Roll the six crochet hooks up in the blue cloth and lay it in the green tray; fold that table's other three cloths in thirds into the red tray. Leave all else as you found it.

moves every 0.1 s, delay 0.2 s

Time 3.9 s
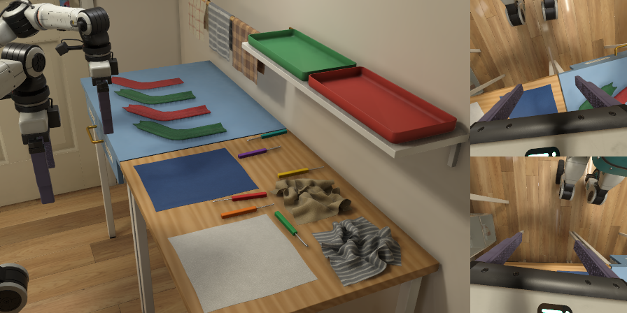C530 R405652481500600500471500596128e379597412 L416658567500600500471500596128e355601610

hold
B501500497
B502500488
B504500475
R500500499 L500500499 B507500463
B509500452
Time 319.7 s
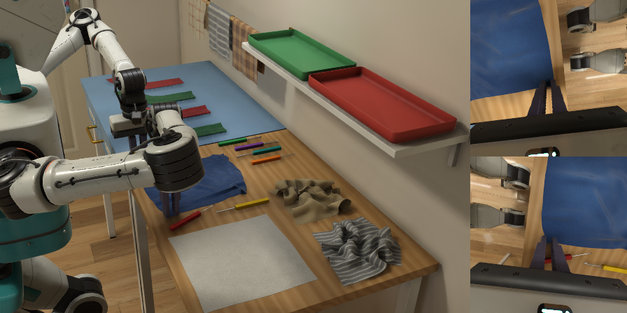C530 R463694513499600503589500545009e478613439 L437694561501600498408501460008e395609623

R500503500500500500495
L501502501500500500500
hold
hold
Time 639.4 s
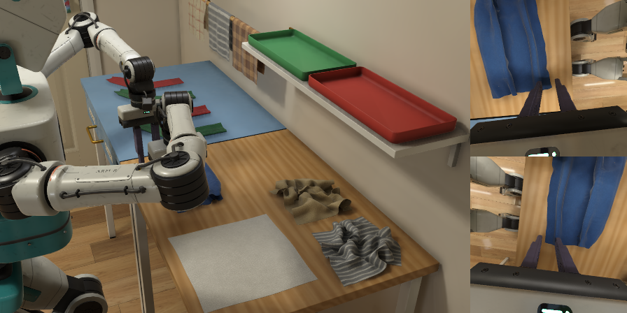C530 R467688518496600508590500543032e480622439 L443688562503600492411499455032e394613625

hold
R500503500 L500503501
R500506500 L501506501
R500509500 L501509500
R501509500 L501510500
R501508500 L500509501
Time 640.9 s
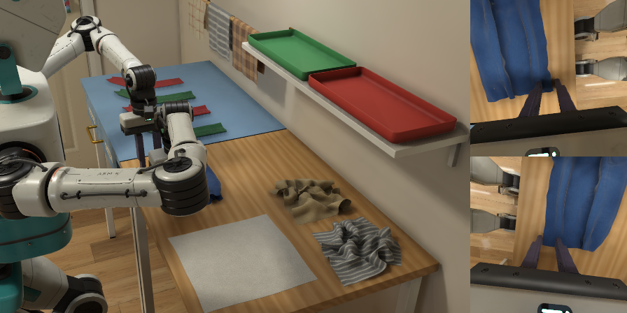C530 R468694518496600508590500543032e481624439 L444694562503600492411499455032e394616625

L500502499
hold
hold
hold
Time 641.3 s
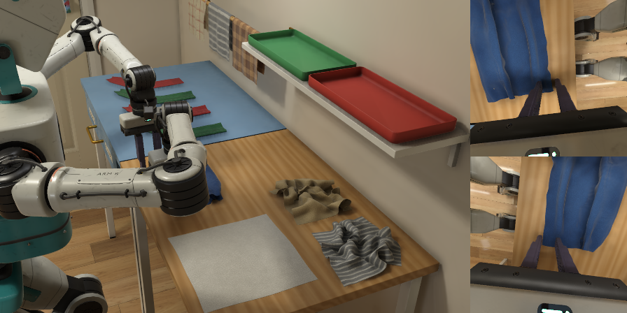C530 R468694518497600508590499543032e481625439 L444694562504600492411500455032e395615625

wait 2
R500503500499500500497 L500503500500500500497
R501503500
R501503501500500501493 L501502501499500501494
R501503501 L501502501499500501500
R501503500500500501497 L501503501500500500497
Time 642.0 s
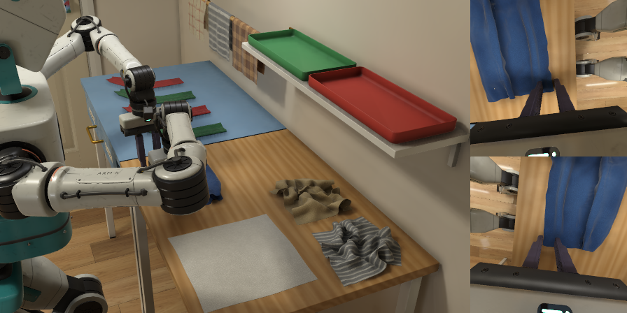C530 R468694519497600508590499543025e481624439 L444694562504600492411500455026e395616625

R502503501
R502503500500500500497 L501503501500500501497
L502503501
R501503500500500501497 L502503501500500501497
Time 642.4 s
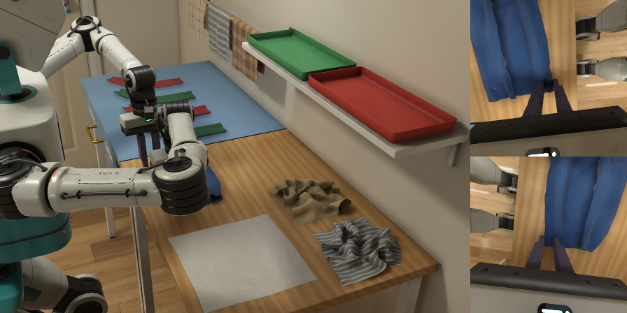C530 R469694519497600508590499543019e481625439 L444694562504600492411500455019e395616625

R502504500 L502503501
R502504500499500500497 L502503501500500500497
R502503501
R502503500500500501497 L502503501499500500497
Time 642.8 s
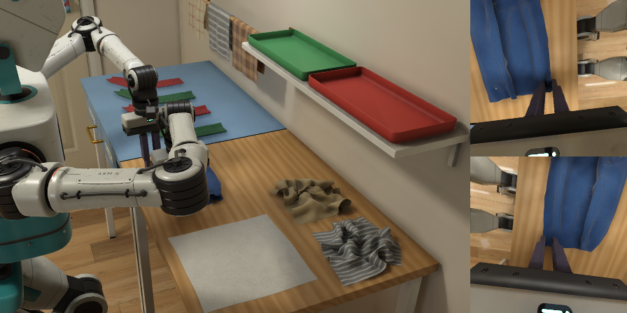C530 R469694519497600508590499544013e481625439 L445694562504600493411500455013e395616625

R502503500
R502504500500500500497 L502503501500500500497
R503504501
R502504500499500500497 L502503501
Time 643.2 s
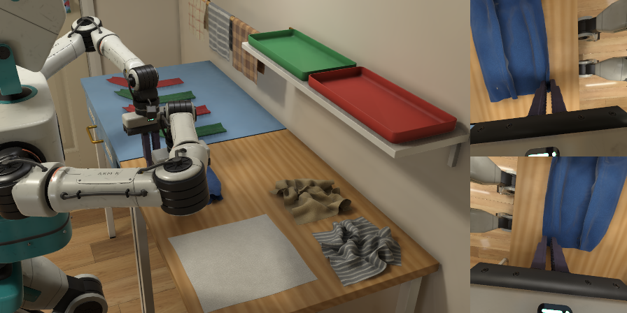C530 R470694520497600508590499544005e481625439 L446694563504600492411500455008e395616625

R502503500 L502503502
R502504499 L502503502
R502504500 L502503502
R503504500 L502503501
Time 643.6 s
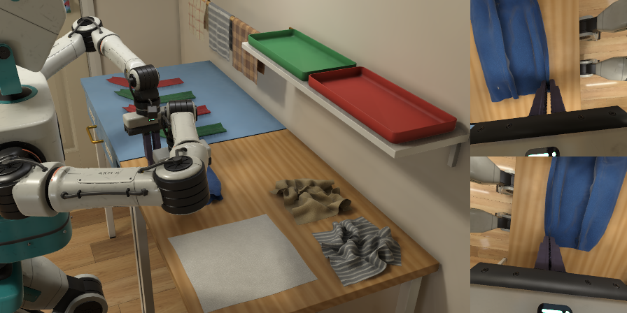C530 R470694520497600508590499544002e481625440 L446694563504600492411500455008e395616625

hold
L501503501
R501503499500501500500
hold
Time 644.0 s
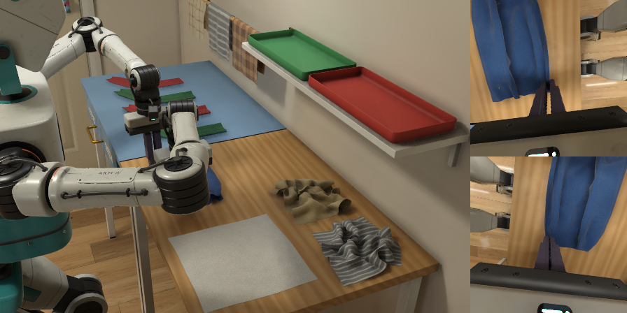C530 R471694520497600508590499544002e481625440 L447694563504600492411500455008e396616625

hold
R502500500 L502499501
R503495501 L503494502
R503490501 L503488502
